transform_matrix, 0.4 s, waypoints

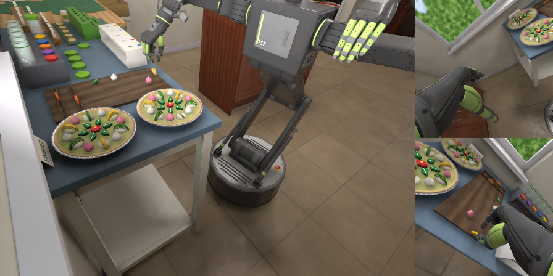R 457 -319 939, -1 0 -100, 100 -9 -1, 5, tips 15 31 123, 16 60 124, 6 44 73, -10 40 64, -21 39 58. L 296 307 1146, 0 0 -100, -100 0 0, 96, tips 15 12 123, 21 -106 124, 4 -106 125, -13 -107 122, -28 -104 102. Base. Camera 981 431 1339, -57 -46 -68, -68 72 8
right matrix: 0.088 0.996 -0.013 0.457 0.996 -0.088 0.001 -0.319 -0.001 -0.013 -1.000 0.939; gripper: 0.005; thumb: 0.015 0.031 0.123; index: 0.016 0.060 0.124; middle: 0.006 0.044 0.073; ring: -0.010 0.040 0.064; little: -0.021 0.039 0.058
left matrix: 0.000 -1.000 -0.001 0.296 -1.000 0.000 0.000 0.307 0.000 0.001 -1.000 1.146; gripper: 0.096; thumb: 0.015 0.012 0.123; index: 0.021 -0.106 0.124; middle: 0.004 -0.106 0.125; ring: -0.013 -0.107 0.122; little: -0.028 -0.104 0.102
base: 0.000 0.000 0.000

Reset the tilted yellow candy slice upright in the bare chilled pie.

right matrix: 0.249 0.968 -0.012 0.452 0.968 -0.249 -0.006 -0.337 -0.009 -0.010 -1.000 0.929; gripper: 0.008; thumb: 0.015 0.030 0.124; index: 0.015 0.064 0.125; middle: 0.007 0.044 0.073; ring: -0.010 0.041 0.065; little: -0.021 0.039 0.059
left matrix: 0.001 -1.000 -0.001 0.297 -1.000 -0.001 0.000 0.308 0.000 0.001 -1.000 1.146
